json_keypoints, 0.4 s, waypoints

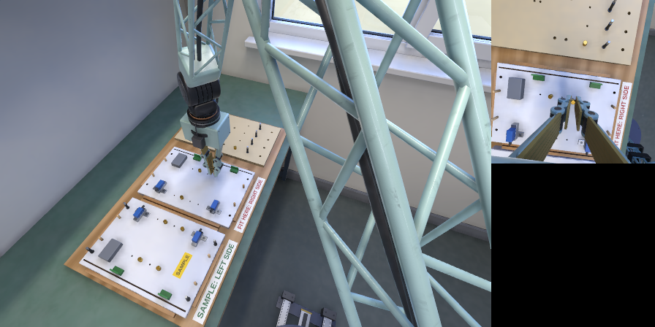R 491 540 80, 1 0 -100, 0 -100 0, 10. Camera 51 239 750, 59 24 -78, 38 -93 0
{"arm": {"points": [490.4, 540.9, 200.0, 491.0, 555.5, 79.9, 491.0, 525.3, 80.1]}}

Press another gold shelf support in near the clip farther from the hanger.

{"arm": {"points": [490.7, 541.0, 197.0, 490.5, 550.7, 77.0, 490.5, 530.7, 77.0]}}
